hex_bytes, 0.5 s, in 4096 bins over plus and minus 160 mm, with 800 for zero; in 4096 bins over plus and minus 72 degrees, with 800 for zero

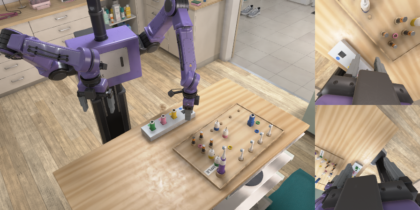R -254 638 735, 0 100 0, -99 0 13, 94. L 112 887 946, 0 100 -1, -25 0 -97, 44. Base. Camera 1004, -3 65 76, 100 5 0

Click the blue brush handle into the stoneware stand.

800800800800800800000DBE5CD81C7F67F399A881800800800
